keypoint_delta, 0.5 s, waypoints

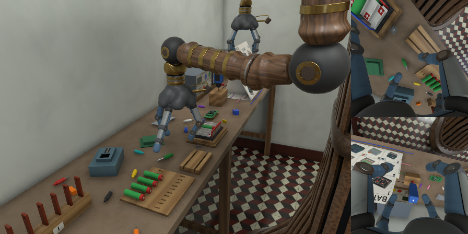R 330 236 1378, 0 100 0, -87 0 -49, 121, tips 0 -70 179, 70 0 179, 0 70 179, -70 0 179. L -10 410 834, 0 100 1, 88 0 -47, 70, tips 0 45 179, 146 0 157, 0 -45 179, -146 0 158. Base. Camera 513, -2 39 92, 100 5 0

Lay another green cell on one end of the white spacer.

R500500500504500502496500498t500500500i500500500m500500500r500500500 L414531382504500496496500500t500501499i500500500m500500500r500500500 B500500500
